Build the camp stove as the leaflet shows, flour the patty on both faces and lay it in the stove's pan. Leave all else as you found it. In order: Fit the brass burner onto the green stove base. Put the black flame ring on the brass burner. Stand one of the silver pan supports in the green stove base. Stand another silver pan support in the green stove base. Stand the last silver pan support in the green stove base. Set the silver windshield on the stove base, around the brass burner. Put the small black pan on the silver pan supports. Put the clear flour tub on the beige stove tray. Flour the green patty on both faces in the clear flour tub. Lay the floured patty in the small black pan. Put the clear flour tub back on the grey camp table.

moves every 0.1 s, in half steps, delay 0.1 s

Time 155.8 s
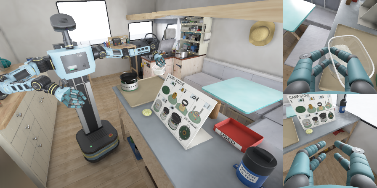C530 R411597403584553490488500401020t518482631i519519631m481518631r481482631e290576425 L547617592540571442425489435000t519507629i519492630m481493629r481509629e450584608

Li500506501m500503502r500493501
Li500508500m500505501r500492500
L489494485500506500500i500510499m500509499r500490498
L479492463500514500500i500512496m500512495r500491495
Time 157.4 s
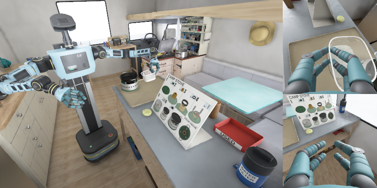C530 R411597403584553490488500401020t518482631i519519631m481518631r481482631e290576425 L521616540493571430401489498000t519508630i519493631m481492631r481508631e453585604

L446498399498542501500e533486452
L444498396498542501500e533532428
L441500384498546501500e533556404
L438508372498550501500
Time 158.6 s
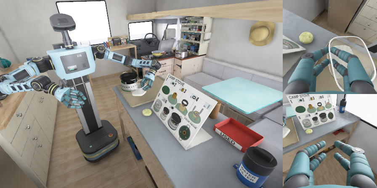C530 R411597403584553490488500401020t518482631i519519631m481518631r481482631e289576425 L496629490450570450422488561000t519508630i519493631m481492631r481508631e463594566

hold
hold
hold
hold
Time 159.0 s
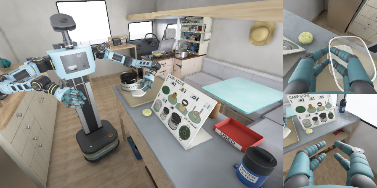C530 R411597403584553490488500401020t518482631i519519631m481518631r481482631e289576425 L496630490450570450422488562000t519508630i519493631m481492631r481508631e463594565

hold
hold
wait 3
L499498503
hold
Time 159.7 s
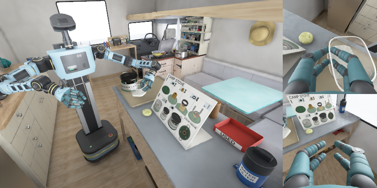C530 R411597403584553490488500401020t518482631i519519631m481518631r481482631e290576425 L496630490450570449422488562000t519508630i519493631m481492631r481508631e463594565

hold
hold
L496516502
L496532502
L496544502
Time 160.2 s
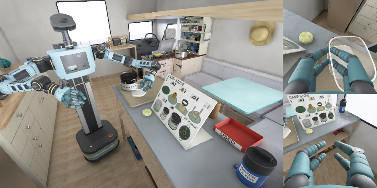C530 R411597403584553490488500401020t518482631i519519631m481518631r481482631e290576425 L496630490450570449422489562000t519508630i519493631m481492631r481508631e463595565

L496544502
L496538502
L496532502502500499500
L496528502
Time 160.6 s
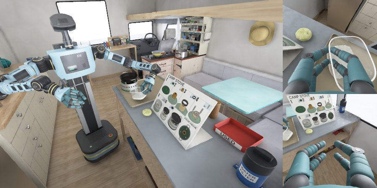C530 R411597403584553490488500401020t518482631i519519631m481518631r481482631e290576425 L496638490450570449422488562000t519508630i519493631m481492631r481508631e462597564

L496526502
L496526502
L496524502
L499516503
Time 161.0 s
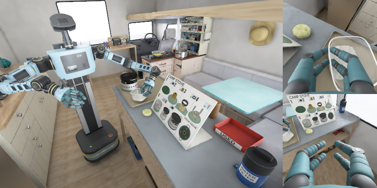C530 R411597403584553490488500401020t518482631i519519631m481518631r481482631e290576425 L496643490450570450422488562000t519507630i519493631m481493631r481508631e462598563

L499508503
hold
Li500503497m500501498r500497498
Lr500495497
